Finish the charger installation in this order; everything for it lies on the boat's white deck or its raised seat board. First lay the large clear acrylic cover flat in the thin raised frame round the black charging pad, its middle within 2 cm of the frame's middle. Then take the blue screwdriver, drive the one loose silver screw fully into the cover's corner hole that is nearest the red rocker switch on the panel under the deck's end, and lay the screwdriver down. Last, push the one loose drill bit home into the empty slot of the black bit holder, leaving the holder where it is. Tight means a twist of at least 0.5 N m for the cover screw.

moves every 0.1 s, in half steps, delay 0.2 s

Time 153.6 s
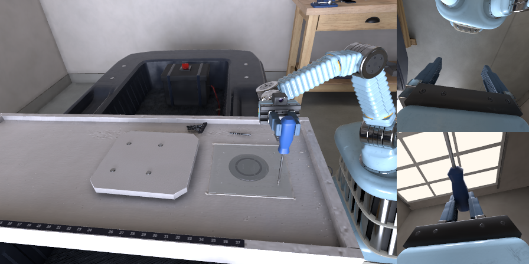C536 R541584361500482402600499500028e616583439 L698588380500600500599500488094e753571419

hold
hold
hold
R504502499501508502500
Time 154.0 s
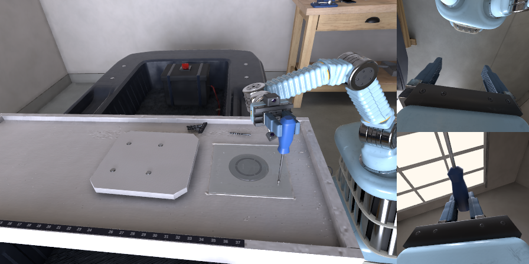C536 R542584361511481402599499512028e613586437 L698588380500600500599500488094e753571419

R502504499501518502500
R500508498503528503500
R496510499504536501500
R496512499504542501500
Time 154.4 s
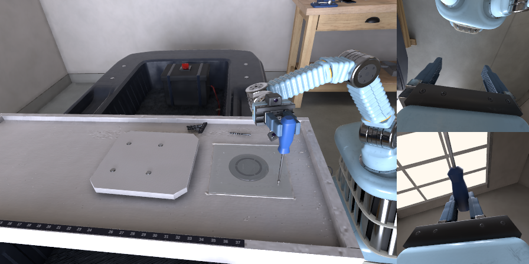C536 R542584361503481402600500503028e617582440 L698588380500600500599500488094e753571419

R496512501504544499500
R496512501506546500500
R496512501506546500500
R496512501504546499500
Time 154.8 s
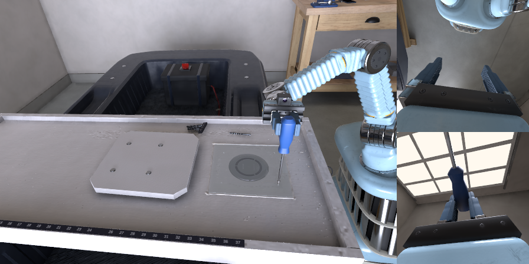C536 R541584362476480405597500476028e627576449 L698588380500600500599500488094e753571419

R495512503504544499500
R495514503505544497500
R495514503505544497500
R496514501505546497500
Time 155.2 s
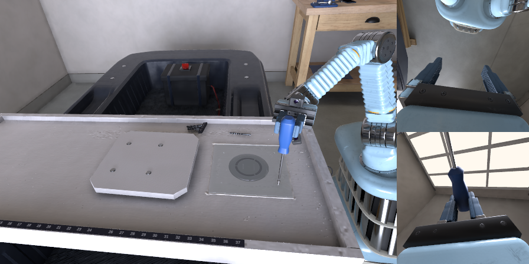C536 R540584362449480416585500448029e634574456 L698588380500600500599500488094e753571419

R496514501505546497500
R495514503505544497500
R495512503503544497500
R495512505503546497500
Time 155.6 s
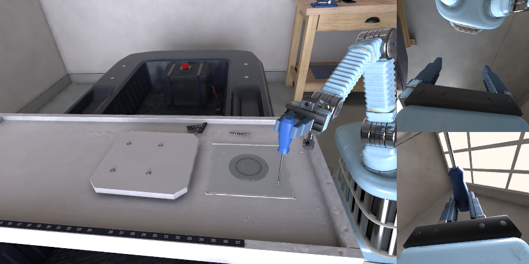C536 R540584362427481435566500425029e637573455 L698588380500600500599500488094e753571419

R495512505503546497500
R497512505500546498500
R497512505500546498500
R497512505500548498500
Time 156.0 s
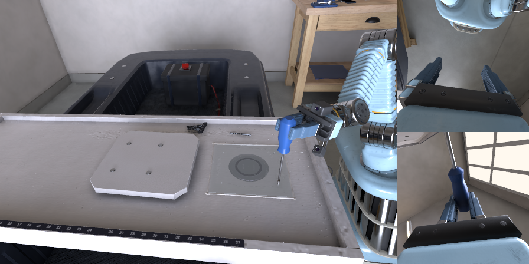C536 R539584363411482459542501409029e634574450 L698588380500600500599500488094e753571419

R497510505500548498500
R499510506500546498500
R499510506500546498500
R499510506500546498500
